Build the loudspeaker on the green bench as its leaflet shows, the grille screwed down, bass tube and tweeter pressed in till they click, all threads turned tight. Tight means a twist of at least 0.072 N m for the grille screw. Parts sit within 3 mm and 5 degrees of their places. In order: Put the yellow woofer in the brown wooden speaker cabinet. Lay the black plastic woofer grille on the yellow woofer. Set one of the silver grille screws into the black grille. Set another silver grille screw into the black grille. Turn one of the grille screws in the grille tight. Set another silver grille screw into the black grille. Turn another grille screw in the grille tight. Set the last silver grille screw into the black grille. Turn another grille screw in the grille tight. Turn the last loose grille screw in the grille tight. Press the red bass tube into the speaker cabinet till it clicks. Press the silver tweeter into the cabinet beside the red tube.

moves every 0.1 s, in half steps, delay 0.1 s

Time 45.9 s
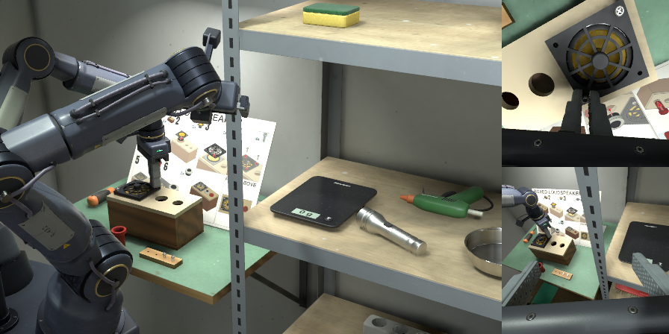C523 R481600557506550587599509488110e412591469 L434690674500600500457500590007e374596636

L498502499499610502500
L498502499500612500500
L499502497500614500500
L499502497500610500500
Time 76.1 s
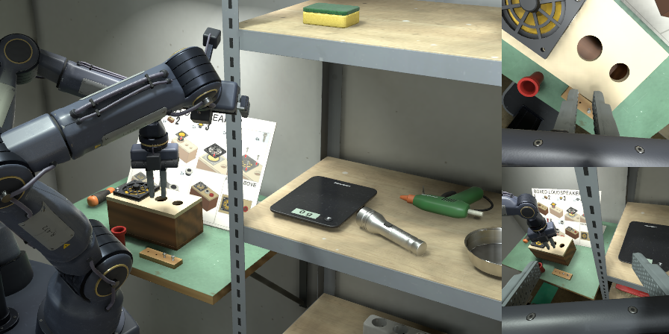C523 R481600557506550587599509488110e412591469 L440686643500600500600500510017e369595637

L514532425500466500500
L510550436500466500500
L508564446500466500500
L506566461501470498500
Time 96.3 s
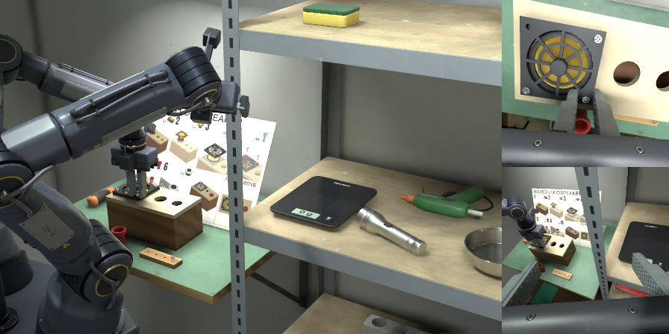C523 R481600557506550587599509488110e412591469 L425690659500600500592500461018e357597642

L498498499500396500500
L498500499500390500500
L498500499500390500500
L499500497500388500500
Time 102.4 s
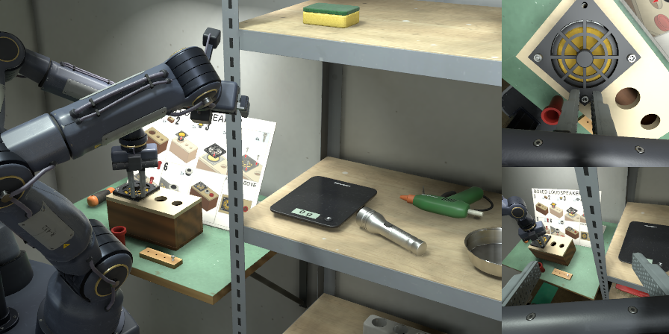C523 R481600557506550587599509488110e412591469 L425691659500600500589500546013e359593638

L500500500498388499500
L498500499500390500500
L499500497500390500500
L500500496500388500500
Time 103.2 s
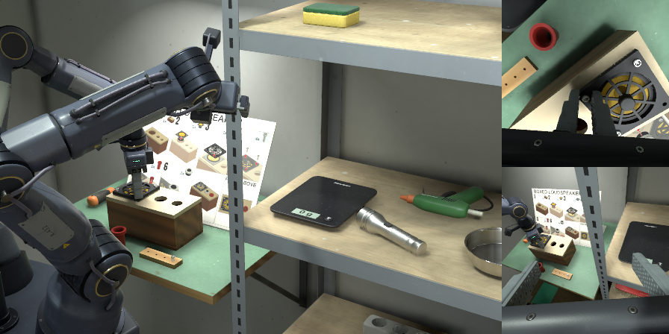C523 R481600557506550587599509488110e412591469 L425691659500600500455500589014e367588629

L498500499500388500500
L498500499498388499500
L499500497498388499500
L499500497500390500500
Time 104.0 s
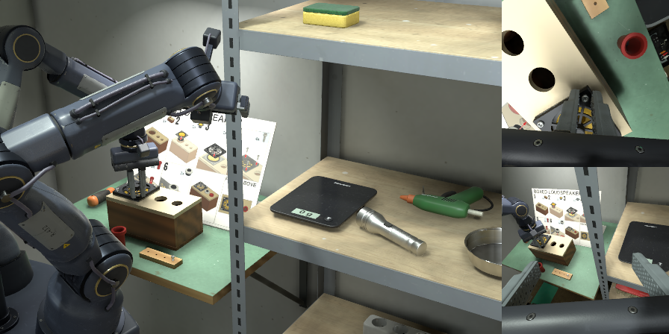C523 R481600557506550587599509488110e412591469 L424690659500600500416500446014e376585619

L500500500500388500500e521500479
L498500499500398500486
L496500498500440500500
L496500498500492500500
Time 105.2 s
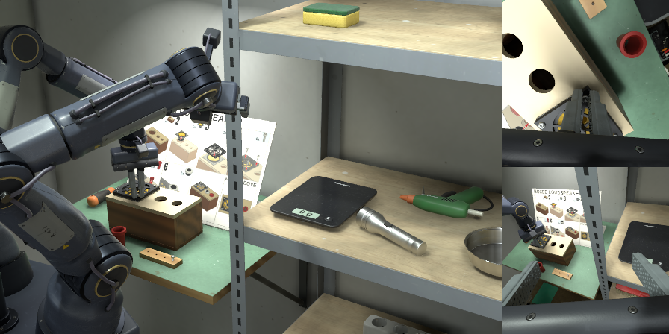C523 R481600557506550587599509488110e412591469 L424691659500600500401500489007e372586623

L499500502500610500500
L499500502501610498500
L499500502501610498500
L499500502500612500500
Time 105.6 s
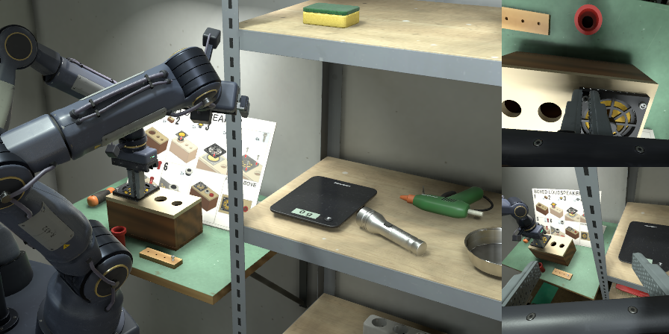C523 R481600557506550587599509488110e412591469 L424691659500600500426500567008e367588628

L500500500500610500500
L502500501501612498500
L502500501501610498500
L500500500500612500500
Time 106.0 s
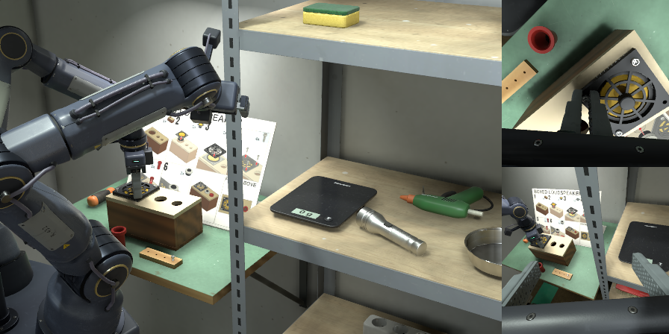C523 R481600557506550587599509488110e412591469 L424691659500600500498500600008e364590633

L500498500500612500500
L500498500500610500500
L500498500500612500500
L500498500501612498500
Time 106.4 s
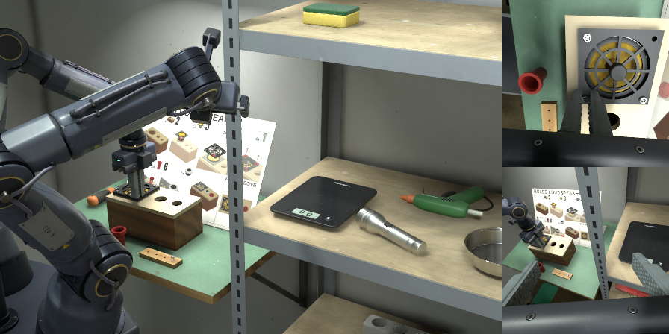C523 R481600557506550587599509488110e412591469 L424691659500600500580500560008e360593637

L500498500501612498500
L500498500500610500500
L500498500500610500500
L500498500501604498510
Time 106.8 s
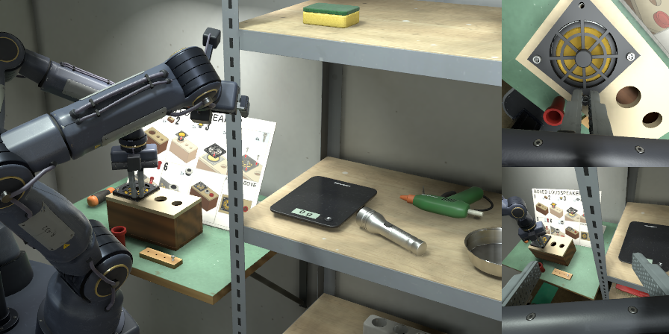C523 R481600557506550587599509488110e412591469 L424691659500600500600500492008e357596642

L498498499501564498506
L498498499500516500500
hold
hold
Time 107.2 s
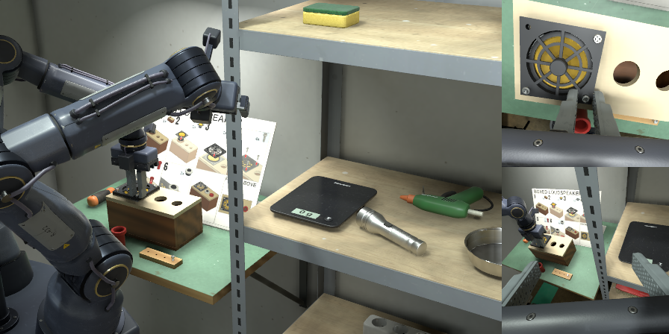C523 R481600557506550587599509488110e412591469 L425690659500600500590500456018e356597643

hold
hold
hold
L499500497500458500500
L499500497500414500500
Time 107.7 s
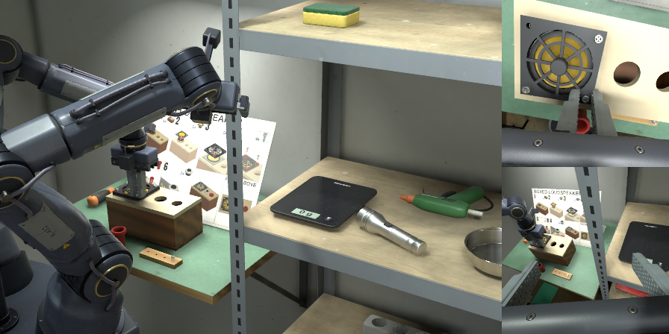C523 R481600558506550587599509488110e412591469 L425691659500600500595500468014e357597642

L498498499500396500500
L498498499500392500500
L500498500500390500500e511488485
L498500499500390500500
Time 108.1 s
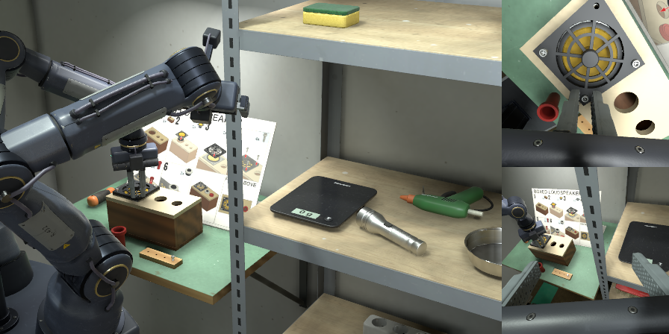C523 R481600557506550587599509488110e412591469 L425690659500600500589500546014e359593638

L498500499500388500500
L499500497500390500500
L499500497500388500500
L499500497500388500500
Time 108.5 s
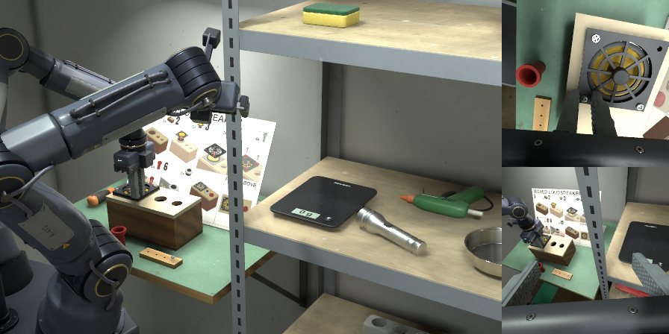C523 R481600557506550587599509488110e412591469 L424691659500600500526500597013e363590634

L499500497500388500500
L498500499500388500500
L498500499500388500500
L500500500500388500500
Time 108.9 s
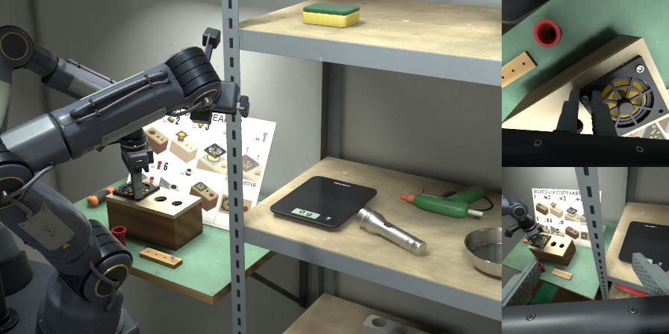C523 R481600557506550587599509488110e412591469 L425691659500600500446500584014e367588629

L498500499500388500500
L498500499500390500500
L498500499500390500500
L500500500500388500500
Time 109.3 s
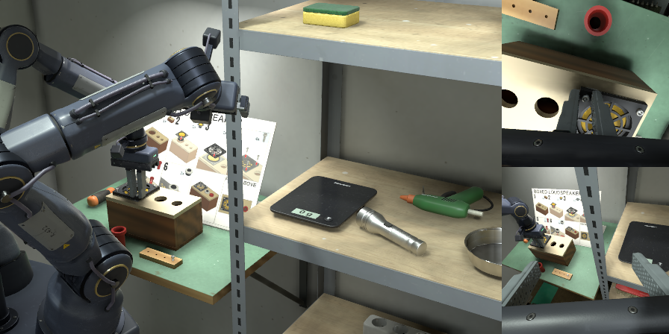C523 R481600557506550587599509488110e412591469 L425690659500600500401500515014e371586624

L499500502500390500500
L497500501500388500500
L496500498500392500500
L496500498500390500500
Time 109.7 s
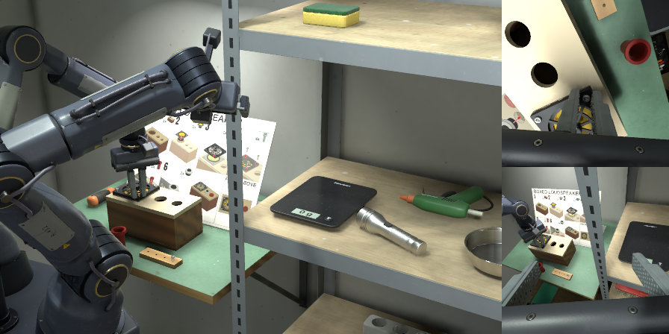C523 R481600557506550587599509488110e412591469 L425690659500600500422500438014e376585619

L498500499500388500500
L498500499500398500486
L498500499500440500500
L498500499500488500500
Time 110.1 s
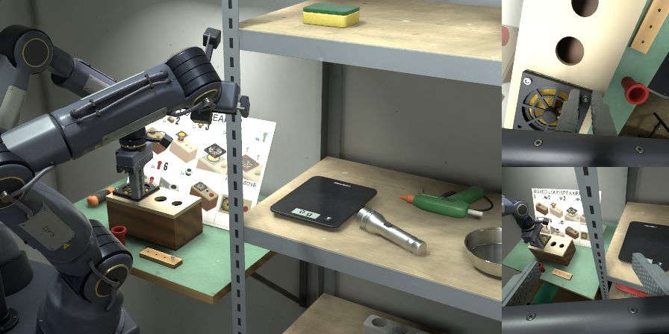C523 R481600557506550587599509488110e412591469 L425690659500600500479500402014e381585614

L498500499500544500500
L498500499500584500500
L497500501500602500500
L497500501501608498500
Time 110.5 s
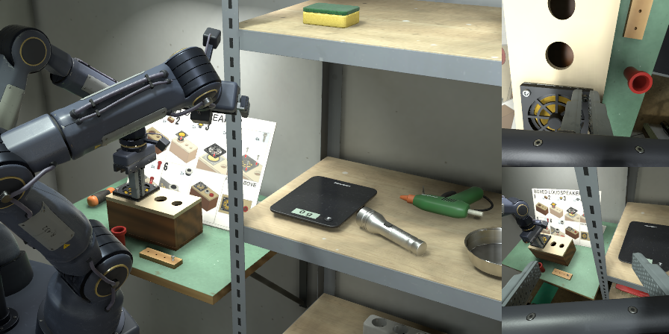C523 R481600557506550587599509488110e412591469 L425690659500600500434500425008e378585618

L497500501501610498500
L499500502500608500500
L499500502500608500500
L499500502500608500500
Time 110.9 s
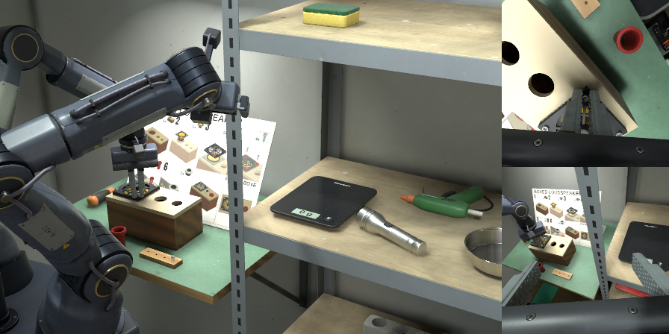C523 R481600557506550587599509488110e412591469 L424691659500600500400500497008e372586623

L499500502500608500500
L499500502501608498500
L499500502501608498500
L500500500500608500500
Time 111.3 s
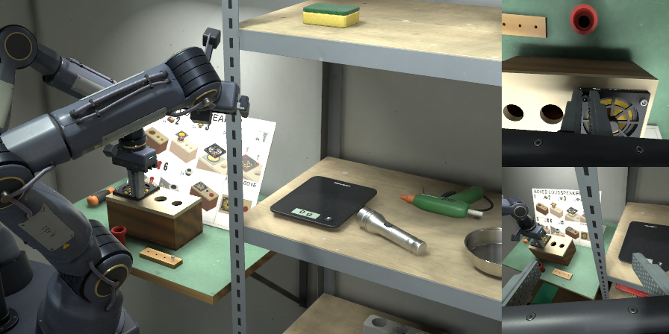C523 R481600557506550587599509488110e412591469 L424691659500600500429500571008e368587628

L500500500500610500500
L500500500501608498500
L500500500500610500500
L500500500500610500500e480516528
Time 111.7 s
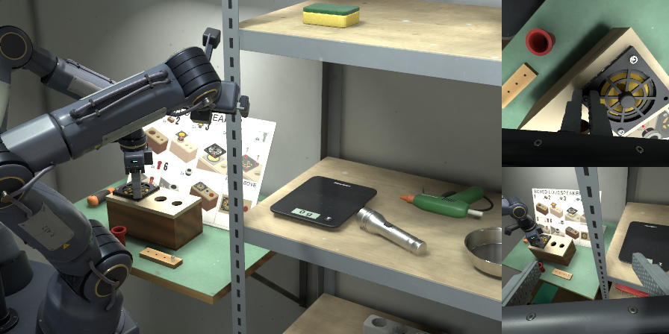C523 R481600557506550587599509488110e412591469 L424691659500600500503500600007e364589632

L500498500501608498500
L500498500498610499500
L500498500500608500500
L500498500501608498500
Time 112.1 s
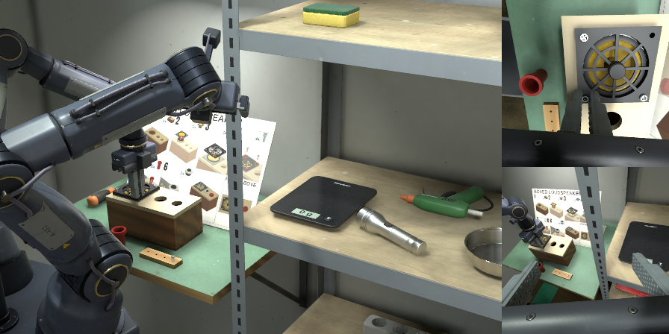C523 R481600557506550587599509488110e412591469 L424691659500600500582500557008e360593638

L501500498501608498500
L498500499500608500500
L500500500500610500500
L500500500501602498510
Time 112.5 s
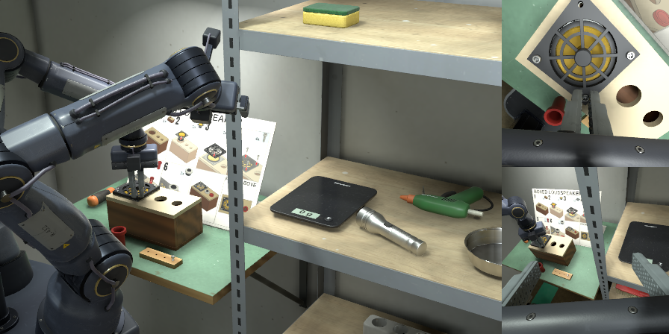C523 R481600557506550587599509488110e412591469 L424691659499600499600501490008e357596642

L501500498501560498506
L499500497
L499500497500500500500
hold
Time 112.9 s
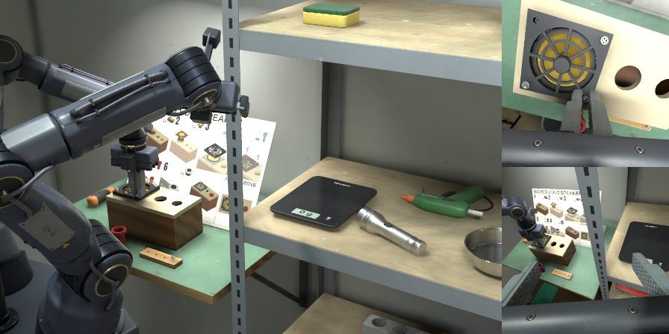C523 R481600557506550587599509488110e412591469 L425691659500600500594500465014e356597643

hold
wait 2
L499488497
L502476492500496500503
L514474476500488500500
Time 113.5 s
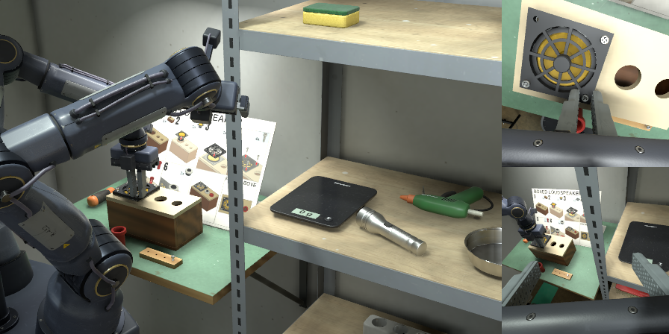C523 R481600558506550587599509488110e412591469 L425689659500600500594500466014e356596642

L524478458500480500500
L534484443500472500500
L542488431500466500500
L546498427500464500500
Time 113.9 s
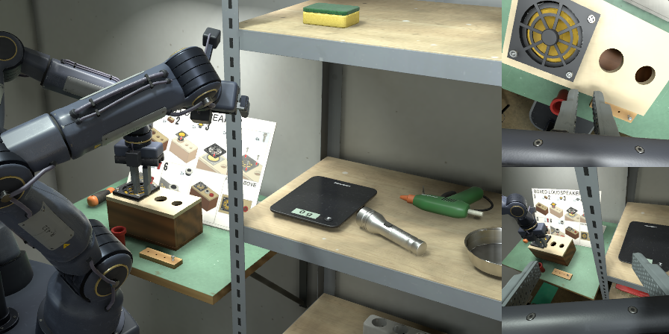C523 R481600557506550587599509488110e412591469 L431685649500600500598500482017e362594638

L546508427500462500500
L542526431500462500500
L537542436500464500500
L532554447499464497500
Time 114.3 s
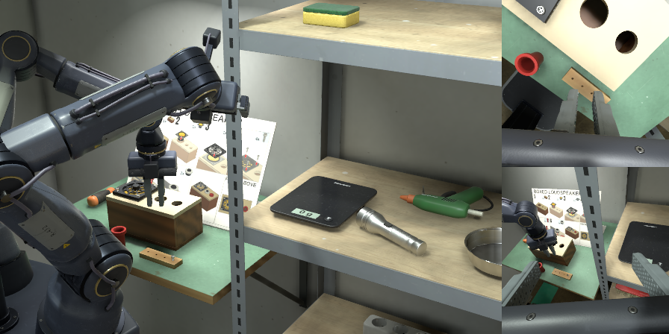C523 R481600557506550587599509488110e412591469 L442690632499600500599501514017e373594635

L530564452499462497500
L525564457500466500500
L521554466500472500500
L514538476501480498500
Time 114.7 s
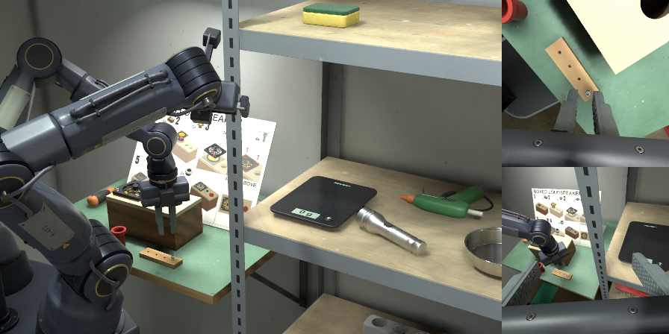C523 R481600557506550587599509488110e412591469 L447702623499600500593501536017e386598632

L507524486501488498500
L502510492500494500500
hold
hold
